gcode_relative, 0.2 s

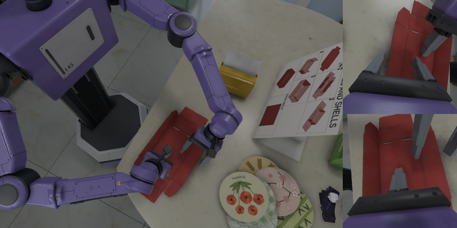R 522 -66 21, -3 64 -77, 100 5 1, 0. L 606 -19 36, -16 -53 -83, -98 -2 21, 75. Base. Camera 641 -220 814, -23 35 -91, 82 57 1

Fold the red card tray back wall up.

T1 G91 G1 X0.0 Y0.0 Z0.0 A0.0 B0.0 C0.0 S0.2
T2 G91 G1 X-4.5 Y-0.9 Z-1.6
